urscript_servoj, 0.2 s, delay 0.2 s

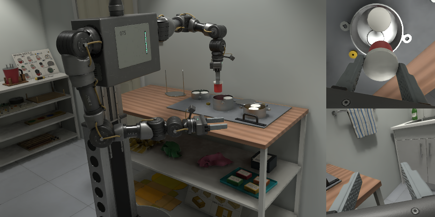R joints -1 -5 -46 91 9 -3 -4, 475 137 934, 80 61 0, 61 -80 0, 64. L joints 84 109 -98 116 -77 -4 -60, 205 625 983, 0 -1 -100, 40 -92 1, 53. Torso joints 831. Base. Camera 1043 -1015 1438, -58 75 -32, 80 59 -7
servoj([-0.0101, -0.0849, -0.8076, 1.5923, 0.1576, -0.0610, -0.0744]) # right
rq_move(107) # right
servoj([1.4681, 1.8956, -1.7045, 2.0163, -1.3455, -0.0640, -1.0451]) # left
rq_move(133) # left
set_torso([0.831])
set_base([0.000, 0.000, 0.0000])

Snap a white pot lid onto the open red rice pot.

servoj([-0.0135, -0.0859, -0.8043, 1.5979, 0.1546, -0.0647, -0.0779]) # right
servoj([1.2936, 1.8850, -1.7055, 1.9600, -1.1720, -0.0677, -1.0658]) # left
rq_move(160) # left
set_torso([0.829])
set_base([0.000, 0.000, -0.0001])
